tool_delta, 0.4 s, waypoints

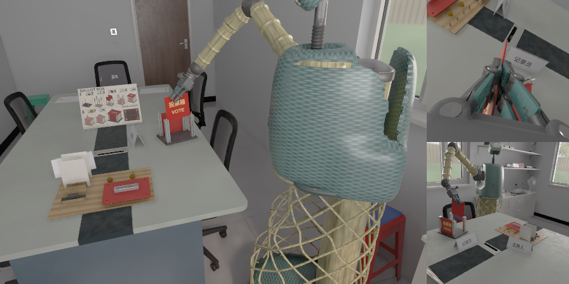R -252 492 1742, -62 70 -36, -50 0 86, 2. Base. Camera 780, -1 41 91, 100 3 0

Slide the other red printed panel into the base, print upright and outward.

R446500543501506500498 B500500500
